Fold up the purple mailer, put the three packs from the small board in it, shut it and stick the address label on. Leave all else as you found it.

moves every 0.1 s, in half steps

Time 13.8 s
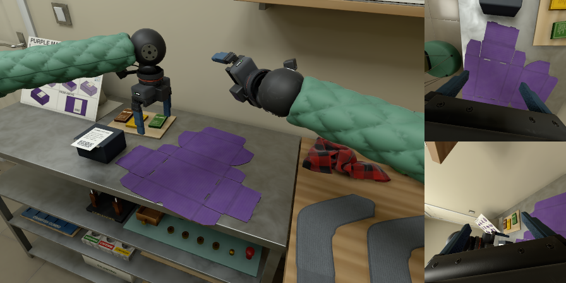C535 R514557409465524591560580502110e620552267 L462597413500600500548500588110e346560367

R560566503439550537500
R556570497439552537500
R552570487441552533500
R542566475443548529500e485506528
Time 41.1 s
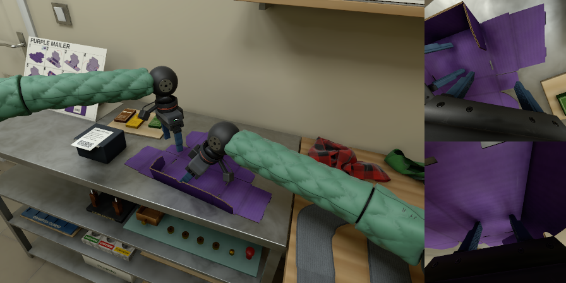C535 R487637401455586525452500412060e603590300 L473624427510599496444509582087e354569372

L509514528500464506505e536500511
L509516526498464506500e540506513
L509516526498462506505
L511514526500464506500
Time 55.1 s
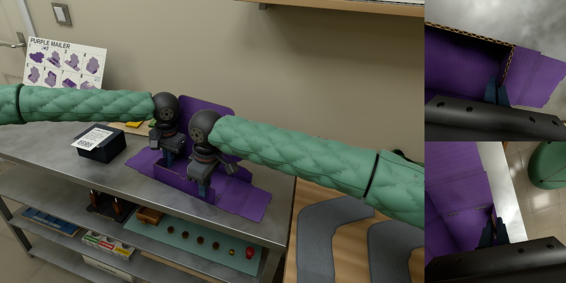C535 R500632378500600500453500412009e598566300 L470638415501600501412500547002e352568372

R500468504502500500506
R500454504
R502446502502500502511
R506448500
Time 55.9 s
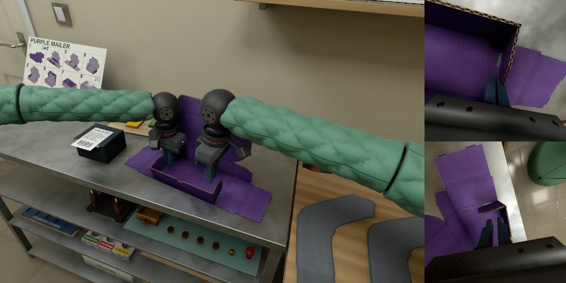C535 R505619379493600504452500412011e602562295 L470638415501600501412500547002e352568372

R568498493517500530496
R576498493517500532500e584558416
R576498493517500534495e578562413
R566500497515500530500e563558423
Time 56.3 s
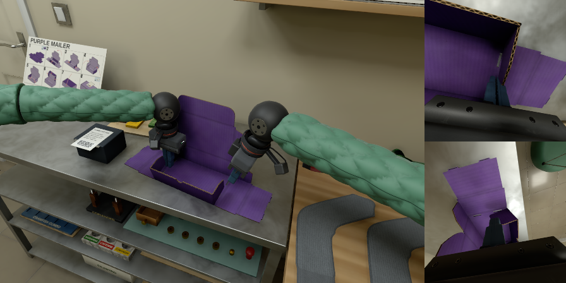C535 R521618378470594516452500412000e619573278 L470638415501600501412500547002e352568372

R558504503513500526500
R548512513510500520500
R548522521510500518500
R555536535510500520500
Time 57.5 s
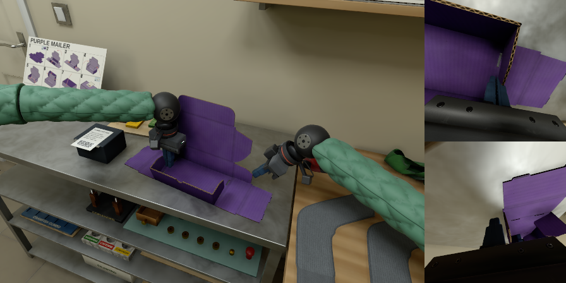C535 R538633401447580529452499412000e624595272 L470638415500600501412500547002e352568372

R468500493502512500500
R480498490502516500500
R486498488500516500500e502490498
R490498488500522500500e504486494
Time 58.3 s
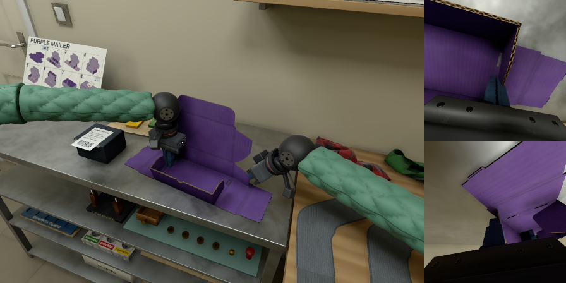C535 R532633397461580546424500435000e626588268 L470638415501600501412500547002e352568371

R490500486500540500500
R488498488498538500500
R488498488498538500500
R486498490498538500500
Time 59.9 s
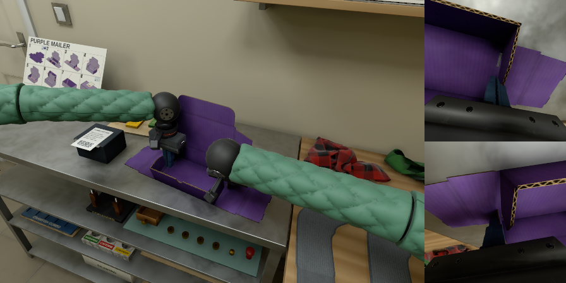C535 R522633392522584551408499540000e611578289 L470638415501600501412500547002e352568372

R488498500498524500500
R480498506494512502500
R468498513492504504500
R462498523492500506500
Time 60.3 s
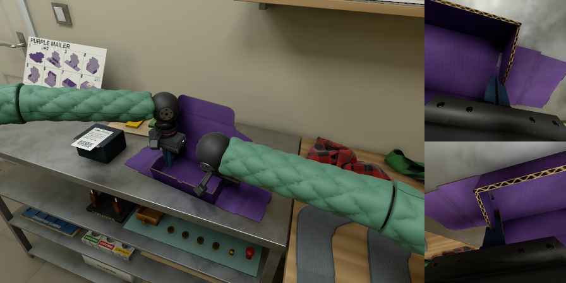C535 R517633393525586545412500548000e607577294 L470638415501600501412500547002e352568372

R463498527492498506500
R473498529492500504500
R481498530492500504500e471502527
R489498528494500504500
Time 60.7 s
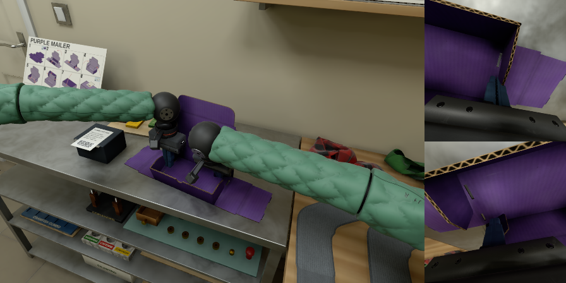C535 R512633400522589540412500548000e600577301 L470638415501600501412500547002e352568372

R496498522496500504500
R498498520496498504500
R500498518496498502500
R500498512
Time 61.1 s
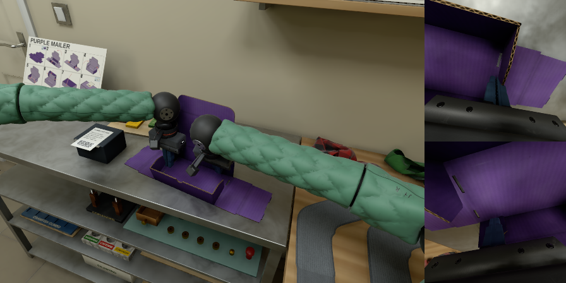C535 R512633404520591537412500548000e598578303 L470638415501600501412500547002e352568372

hold
hold
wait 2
R504484494498500502500
R502470486496500504500
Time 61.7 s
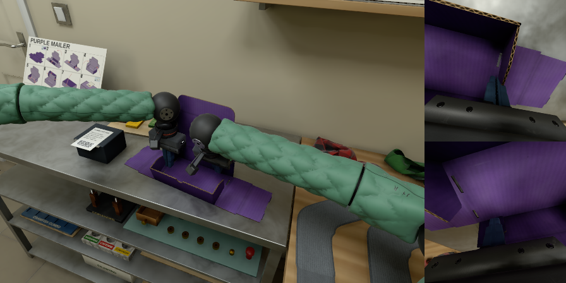C535 R512632404520591537412500547000e597577303 L470638415501600501412500547002e352568372

R500456478494500504500
R498450476492500504500e502480494
R500452476492498504500
R503462474492496504510
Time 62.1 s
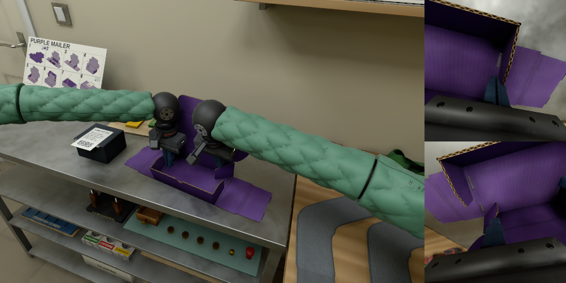C535 R512623400517593532412500547000e599573301 L470638415501600501412500547002e352568372

R504476476492488502509
R506484478494482500521
R510490474494472500500
R513492468492466500526
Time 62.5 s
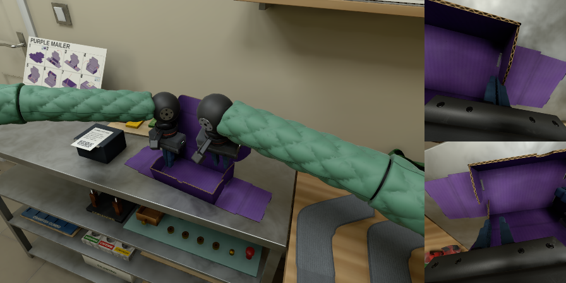C535 R513619395513595529406501535021e602572298 L470638415501600501412500547002e352568372

R513494464490462500500
R513494464490462500512e524506476
R513494462490462500500
R515492460490462500513
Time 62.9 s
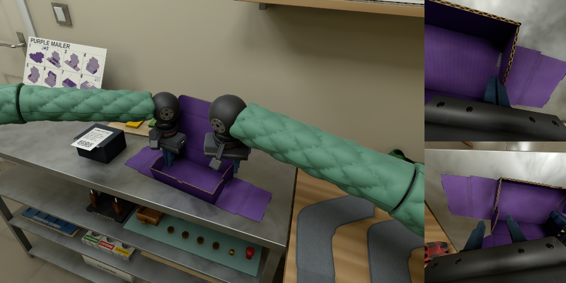C535 R515618387505597525400503508046e608573292 L470638415501600501412500547002e352568372

R515494462490462500500
R515494462490462500513
R513494462492464500500
R515492462492464500513e516506480
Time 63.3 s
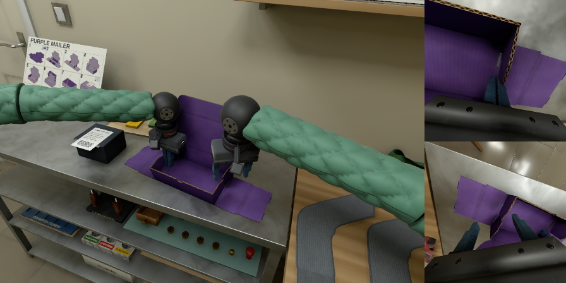C535 R518617380499598520402503481072e613575287 L470638415501600501412500547002e352568372

R515494462490462500500e516504480
R515494462490462498512
R515498466490462498500
R515500468492466500504
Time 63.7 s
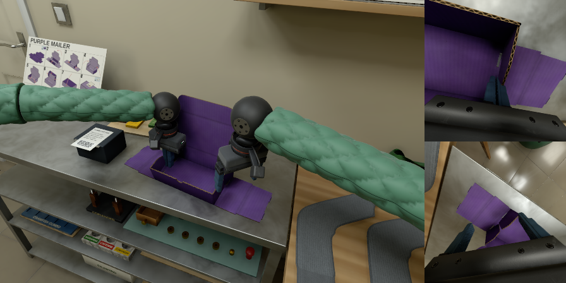C535 R521616372496599513411502455097e616575282 L470638415501600501412500547002e352568372

R517502472494474500500 L498528496496502498500
R520506474498482502500 L498528496494502492500
R535518471502490504500 L498526496490502486500
R551532465506498506500 L498524496488500482500
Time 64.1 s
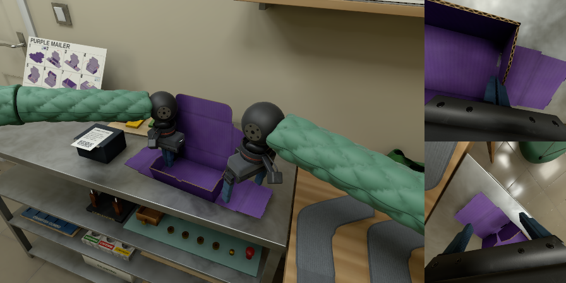C535 R526618367493599510418500442101e621578276 L470638415506600498412506547002e349570371

R559544463508500506500e547536429 L500522496488500484500
R557552467510500506500 L500522496490500486500
R536554479508500506500
R514552490506500504500
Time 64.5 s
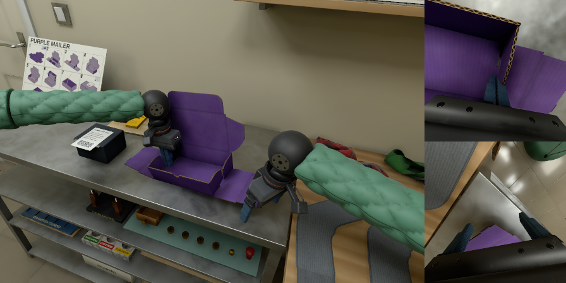C535 R536629360488598516418500442101e630586261 L470638415515599493413516547002e345573370

R500546500506500504500
R490538504506500506500
R482522508510500510500
R478506510512500512500
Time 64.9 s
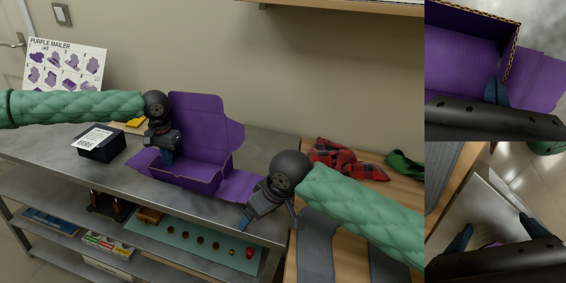C535 R535637361484596521418499442101e631592259 L470638415515599494413516546002e345573370

R478490510514502512500
R478482510516502510500
R478470510520500504500e500498500
R476460512522500498500e498490506
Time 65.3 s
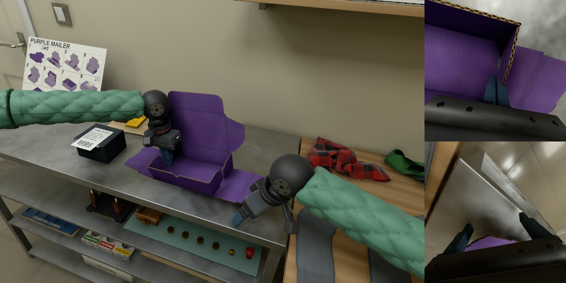C535 R531634364478592532418500443101e632593258 L470638415515599494413516546002e345573370

R474458511522500492500e494482514
R470464511520500488500e488486526 Le512516506
R472472511516500486500e485484530
R474478509512500484500e481480536
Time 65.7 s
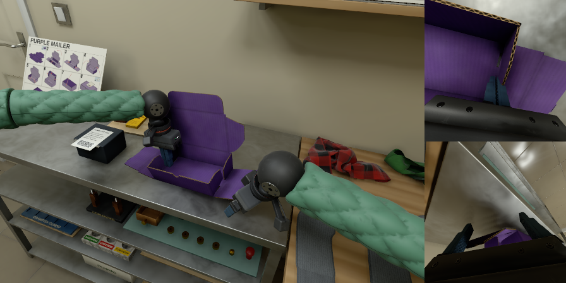C535 R526626366485588545418514445101e630588261 L470638415515599494413516547002e346573370

R472484509510502478500e477480546 L500522494496500502500
R468480511512504474500 L500524494496500506500
R468484509510504476500 L500524494494500514500
R472486507508502482500 L500526494492500520500
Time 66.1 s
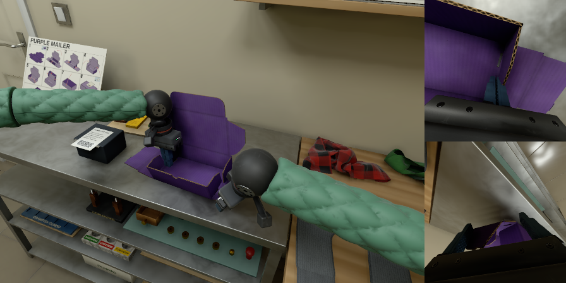C535 R521623368499585552420531448101e625583270 L470638415510599495413512548002e348571371

R470484511510502484500 L500528494488500524500
R464482517512502484500 L498528494488500526500
R458480519514504486500 L498528494490500524500
R456480521514504486500 L496528496490500518500
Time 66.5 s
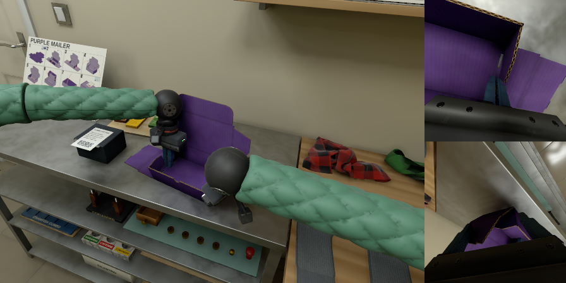C535 R513620372509580559423543453101e619579280 L470638414497600493412501547002e355569373

R458482519512502486500
R462484521510502488500e459480547
R470490525508502492500
R477494530504500496500
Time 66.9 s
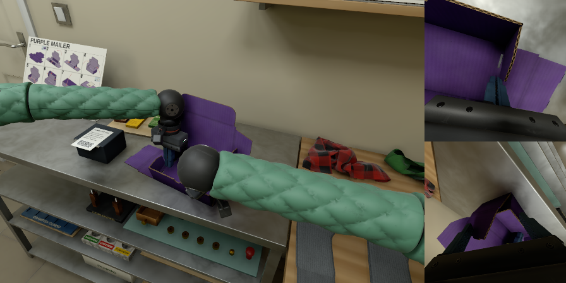C535 R506617377516575564426552458101e611575289 L470638414495599491412500547002e356568373

R481500532502498498500
R483500534502498498503
R483502532
R485504530
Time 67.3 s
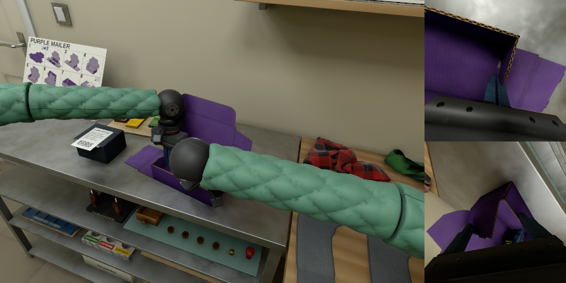C535 R502617383517574565427554458103e606575294 L470638414495599491412500547002e356568373

R492502516
R498498506502500500497
hold
R500498500500500500509
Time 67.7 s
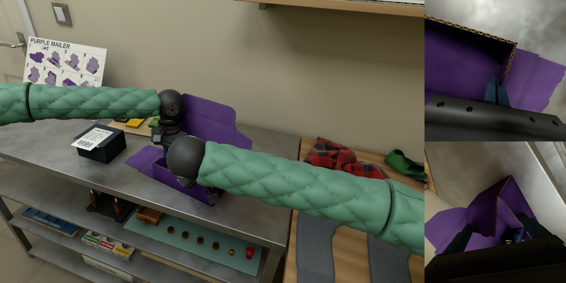C535 R501617385517574566427554458101e605576296 L470638414495599491412500547002e356568373

hold
hold
hold
hold
hold
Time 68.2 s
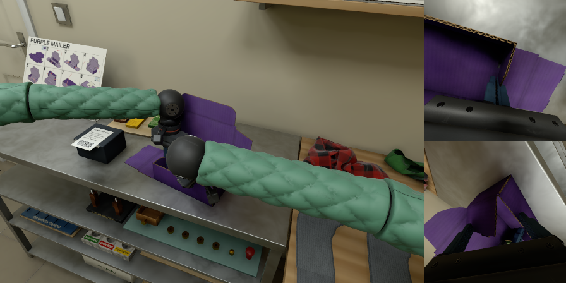C535 R501617386517574565427554458101e605576296 L470638414495599491412500547002e356568373

hold
hold
hold
R494502502496502502497 L496532496
R488506504492504504494 L496536494
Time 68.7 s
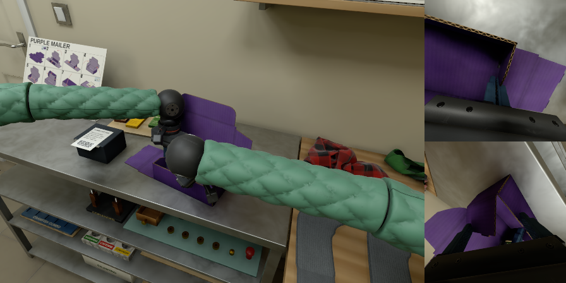C535 R500617386517575564426553458103e604576297 L470638414495599491412500547002e356568373

R480512508486506506500
R476514510482508508492
R476514510484508508500e471508527
R482512508486506508500
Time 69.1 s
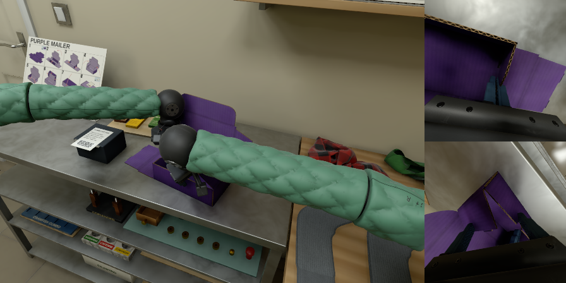C535 R495620388517582554421544457095e599577302 L470638414495599491412500547002e356568373

R488508504484506508497
R492508502480504510494 L496536494
R492510502474504511500
R494512502472504513497
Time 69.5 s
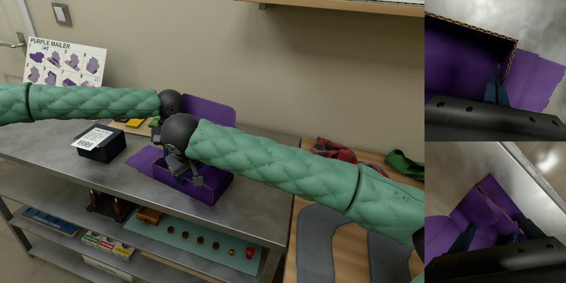C535 R493622388512591540417531454086e596579305 L470638414495599491412500547002e356569373

R494514504472502513500
R494516504472498513497
R494518502474494511500
R494520502474492509500e486524514
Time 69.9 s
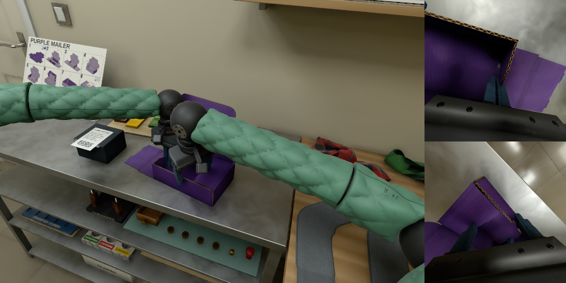C535 R492625389503598521416514447083e594583307 L470638414495599491412500547002e356569373

R498524502478494508500e490520510
R504522500482494506497
R510516494482494504500
R514516492482494504500
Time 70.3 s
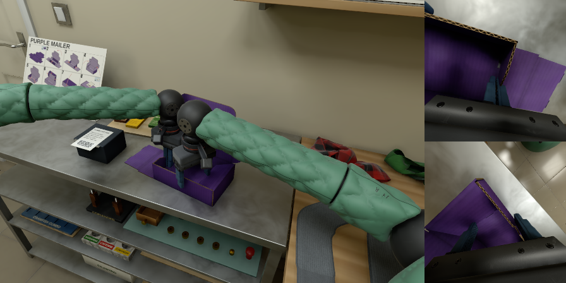C535 R493629389499600506418502442080e592586308 L470638414495599491412500547002e356569373

R516520490486496500500
R520522488488496496500
R520518488490496492500
R520514488490498492500
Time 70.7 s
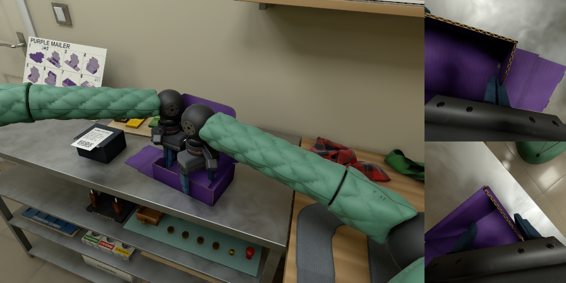C535 R496633387502600498420500440080e592588308 L470638414495599491412500547002e356569373

R518508490492498494500
R518504488494498496500
R518500488494500496500
R518496488494500496500
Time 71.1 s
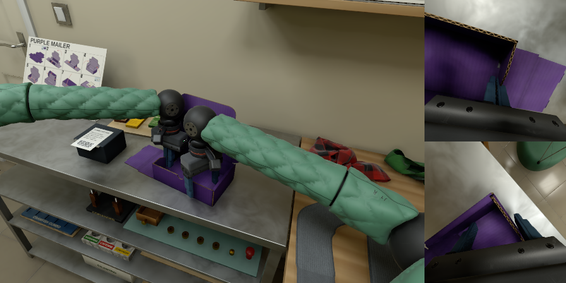C535 R499635385505600493421500439080e593588308 L470638414495599491412500547002e356569373

R516494490494500496500
R518492488496502494500
R522494488496504494503
R524496486494504494503
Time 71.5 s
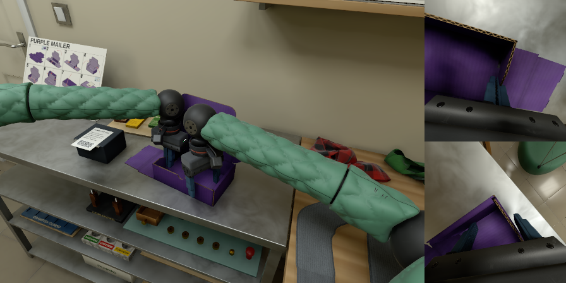C535 R501633384507599491422500438079e593587308 L470638414495599491412500547002e356568373

R526498487
R528502487494506494500e504494496
R526502487494506494500e506486494
R526502487e502480496
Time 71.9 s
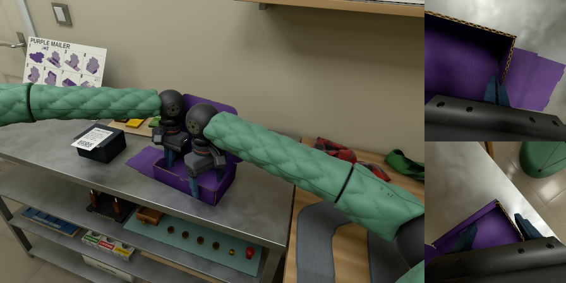C535 R503632382509599489423501437082e594584307 L471638414495599490412500548002e357569373

R522504486494508496500 Le512514506
R518504490
hold
hold
R510506494
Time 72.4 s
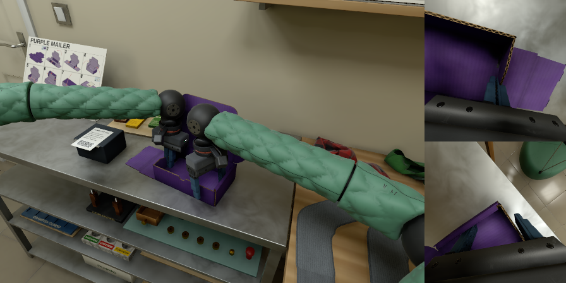C535 R504632382510599488423501437082e594582306 L471638414495599491412500548002e357568373

R508510496
R508516496
R508520494
R510522494
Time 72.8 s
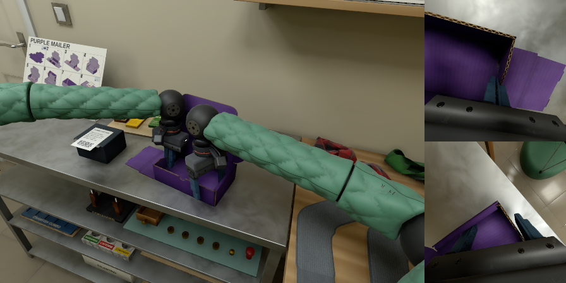C535 R504633382511599489422501437082e594582307 L471638414495599491412500548002e357568373

R510524494
R510520494
hold
hold
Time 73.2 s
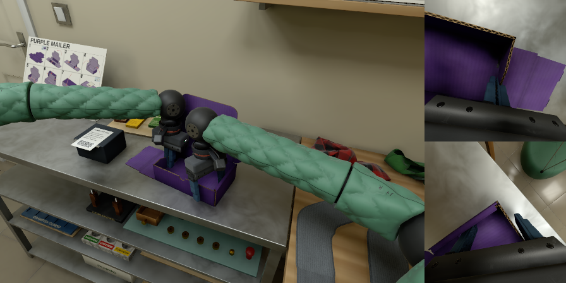C535 R504635382512599489422502437082e594583307 L471638414495599491412500548002e357568373

hold
hold
R494508502500504506503
R480506510504504508504
R468496515508504510500
